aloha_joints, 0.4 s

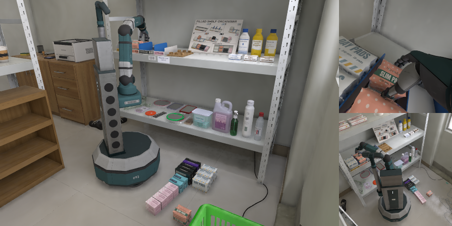R joints -55 1 83 56 26, 339 446 1019, -16 23 -96, 82 57 0, 86, tips 15 -4 124, 21 97 126, 4 97 126. Torso joints 322. Base. Camera -311 -1660 1253, 36 84 -40, 92 -40 -1
[-0.958, 0.021, 1.456, 0.969, 0.449, 0.90, 0.015, -0.004, 0.124, 0.021, 0.097, 0.126, 0.004, 0.097, 0.126, 0.322, 0.000, 0.000, 0.000]

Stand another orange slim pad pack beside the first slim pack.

[-0.954, 0.057, 1.283, 1.106, 0.453, 1.00, 0.015, -0.011, 0.123, 0.021, 0.103, 0.126, 0.004, 0.103, 0.126, 0.322, 0.000, 0.000, 0.000]
